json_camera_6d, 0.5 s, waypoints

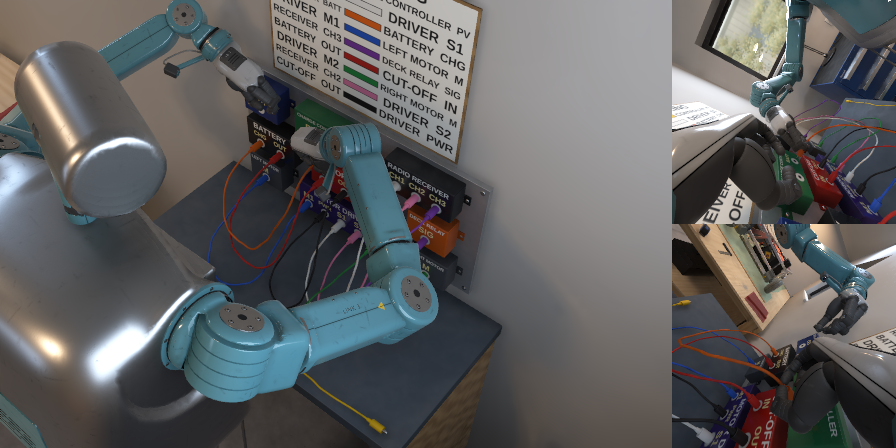R -40 -109 1499, 8 37 93, -73 -61 31, 0, tips 17 37 107, 19 54 108, 7 44 67. L -125 -209 1491, 47 63 62, -60 -29 74, 10, tips 18 -29 107, 18 -65 108, 6 -44 75. Base. Camera 1308, 0 -67 -74
{"right": {"position": [-0.040, -0.109, 1.499], "rotation": [-0.679, 0.702, -0.217, -0.730, -0.611, 0.307], "gripper": 0.000, "thumb": [0.017, 0.037, 0.107], "index": [0.019, 0.054, 0.108], "middle": [0.007, 0.044, 0.067]}, "left": {"position": [-0.125, -0.209, 1.491], "rotation": [-0.645, 0.724, -0.244, -0.605, -0.290, 0.742], "gripper": 0.010, "thumb": [0.018, -0.029, 0.107], "index": [0.018, -0.065, 0.108], "middle": [0.006, -0.044, 0.075]}, "base": [0.000, 0.000, 0.000]}

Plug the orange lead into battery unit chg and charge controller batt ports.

{"right": {"position": [-0.034, -0.113, 1.501], "rotation": [-0.683, 0.691, -0.238, -0.728, -0.612, 0.310], "gripper": 0.000, "thumb": [0.018, 0.040, 0.105], "index": [0.019, 0.051, 0.107], "middle": [0.007, 0.044, 0.067]}, "left": {"position": [-0.125, -0.209, 1.491], "rotation": [-0.645, 0.724, -0.244, -0.605, -0.290, 0.742], "gripper": 0.010, "thumb": [0.017, -0.029, 0.107], "index": [0.017, -0.065, 0.108], "middle": [0.006, -0.044, 0.075]}, "base": [0.000, 0.000, 0.000]}
